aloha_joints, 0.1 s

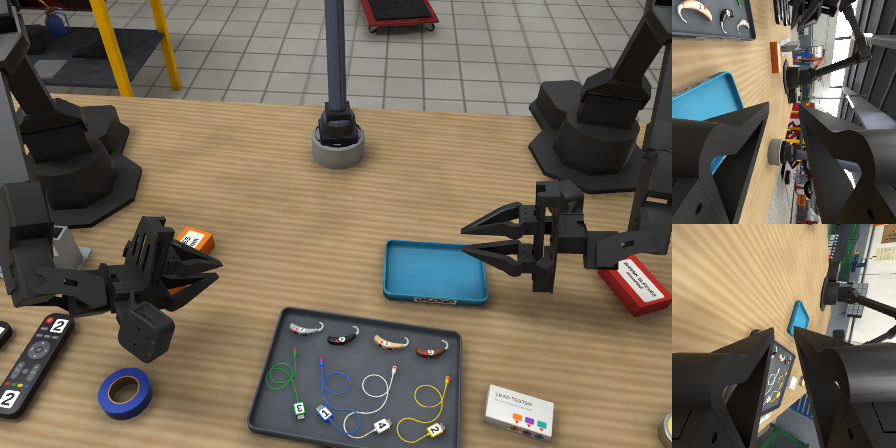R joints 17 23 102 60 83 -39, 371 -194 109, -43 77 -48, -27 40 88, 17. L joints 21 24 111 84 80 127, 362 141 127, -30 -93 -19, -20 -14 97, 26. Camera 826 -71 633, -71 6 -71, 9 100 -1
[0.365, 0.416, 1.940, 1.471, 1.394, 2.224, 0.39, 0.292, 0.404, 1.787, 1.042, 1.450, -0.686, 0.26]

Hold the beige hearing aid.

[0.377, 0.453, 1.862, 1.406, 1.413, 2.345, 0.39, 0.372, 0.455, 1.638, 0.925, 1.467, -0.897, 0.26]
